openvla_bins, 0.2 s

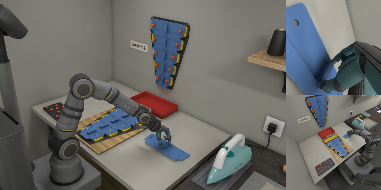R 114 241 1298, 25 96 15, 70 -29 66, 28, tips 13 10 105, 13 65 105, 5 37 61. Base. Camera 809, 4 -90 -44

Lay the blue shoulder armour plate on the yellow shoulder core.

127 116 125 128 128 128 41 128 130 128 128 125 128 128 128 127 128 128 128
